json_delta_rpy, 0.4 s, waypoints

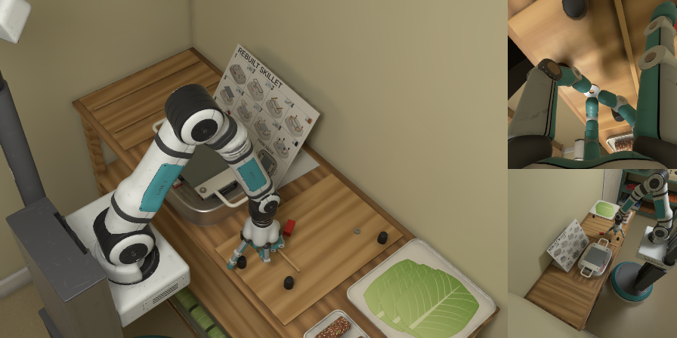R 424 -78 68, 1 0 -100, 20 -98 1, 16, tips 0 -16 132, 98 -32 141, 9 12 132, -9 12 132, -96 -31 142. Base. Camera -269 -794 1556, 44 49 -75, 77 -64 4

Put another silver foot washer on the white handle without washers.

{"arm": {"position": {"x": -2.2, "y": 85.2, "z": 67.1}, "rotation": {"roll": 0.3, "pitch": 0.1, "yaw": 10.9}, "grip": 0.01, "thumb": {"thumb_x": 0.0, "thumb_y": 2.7, "thumb_z": -1.7}, "index": {"index_x": 3.6, "index_y": -1.1, "index_z": -2.7}, "middle": {"middle_x": -1.9, "middle_y": -2.6, "middle_z": -1.5}, "ring": {"ring_x": 1.9, "ring_y": -1.5, "ring_z": -1.4}, "little": {"little_x": 1.9, "little_y": 0.7, "little_z": 0.6}}}
